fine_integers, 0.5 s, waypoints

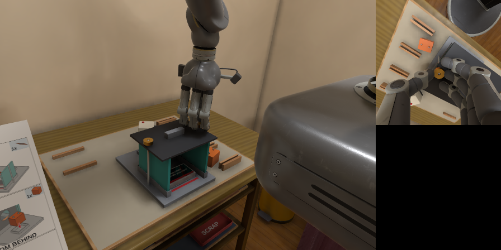R 527 -89 178, 0 0 -100, -57 82 0, 20, tips 0 -21 176, 30 14 177, 0 23 178, -30 13 177. Base. Camera 19 363 504, 69 -57 -45, -61 -79 7
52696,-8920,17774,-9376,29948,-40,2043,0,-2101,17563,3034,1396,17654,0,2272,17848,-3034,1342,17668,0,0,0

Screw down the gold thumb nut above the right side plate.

52614,-8874,17755,-9346,29972,-23,2763,0,-2541,17624,3034,1752,17685,0,2644,17890,-3034,1720,17720,-19,0,0
